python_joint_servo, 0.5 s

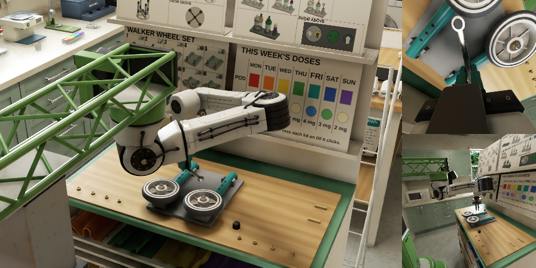R joints 50 98 -100 121 -88 77 9, 677 52 117, 0 0 -100, -88 48 0, 13. Torso joints 429. Base. Camera -693 -661 1059, 80 38 -47, 43 -90 1
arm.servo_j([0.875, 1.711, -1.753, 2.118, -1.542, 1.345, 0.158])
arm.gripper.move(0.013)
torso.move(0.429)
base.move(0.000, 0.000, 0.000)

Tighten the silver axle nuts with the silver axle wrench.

arm.servo_j([0.595, 1.687, -1.750, 2.067, -1.557, 1.357, 1.252])
arm.gripper.move(0.000)
torso.move(0.431)
